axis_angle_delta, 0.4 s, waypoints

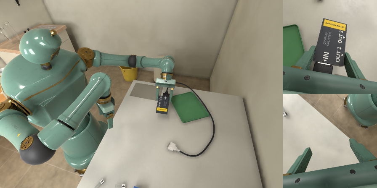R 474 -31 156, -5 -19 -98, -88 47 -4, 92. L 659 265 79, 15 -60 -79, -98 -22 -3, 66. Camera 837 -285 718, -36 60 -72, 89 45 -7

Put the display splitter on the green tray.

right position: 0.0 0.0 0.0
left position: 8.7 5.7 -1.1; rotation: -0.16 -0.03 0.99 21.5; gripper: 5.6
